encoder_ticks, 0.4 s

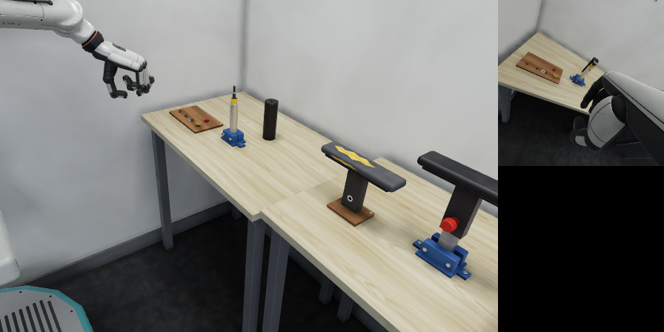R joints -20 -1 102 -44 57 34, 622 140 948, 4 -1 -100, 97 -26 4, 12, tips 24 43 155, 25 90 156, 9 62 105, -14 57 94, -30 56 85. Torso joints 300. Base. Camera 219 -981 1424, 52 66 -53, 80 -60 4
1815,2039,3208,1542,2697,2432,12,24,43,155,25,90,156,9,62,105,-14,57,94,-30,56,85,300,0,0,2048

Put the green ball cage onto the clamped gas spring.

1814,2038,3203,1543,2703,2427,12,24,43,155,24,90,156,9,62,106,-14,57,94,-30,56,85,258,0,0,2048
